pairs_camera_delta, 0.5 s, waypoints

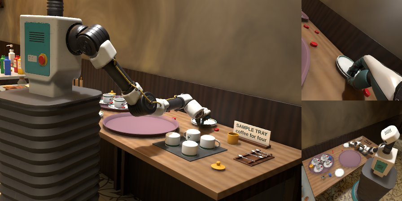R 267 123 1782, 17 75 64, 39 -64 66, 4, tips 15 36 124, 24 55 126, 6 55 126, -10 40 66, -22 39 59. Base. Camera 1320, 5 -97 -22

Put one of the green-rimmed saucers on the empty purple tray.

position x=+0 y=+3 z=+1 rotation rx=-0.1 ry=+0.5 rz=+0.1 grip=-4 thumb thumb_x=+1 thumb_y=+12 thumb_z=-3 index index_x=-1 index_y=-8 index_z=-2 middle middle_x=+0 middle_y=-8 middle_z=-2 ring ring_x=+0 ring_y=+0 ring_z=-3 little little_x=+1 little_y=+0 little_z=-2 | base forward=+0 left=+0 turn_left=+0.0
